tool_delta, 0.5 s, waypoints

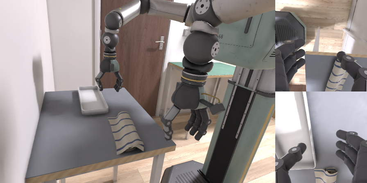R -117 300 794, 1 100 -1, 93 0 38, 59, tips 0 -39 145, 23 37 147, 0 37 147, -23 38 147. L 147 264 393, 0 100 0, -93 0 -38, 63, tips 0 41 145, 23 -39 147, 0 -40 147, -23 -40 147. Base. Camera 380, 3 36 93, 100 -9 0

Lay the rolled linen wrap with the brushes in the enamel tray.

R298517504500501506509t500495500i500505500m500505500r500505500 L501500500500500500501t500500500i500500500m500499500r500500500 B500500500
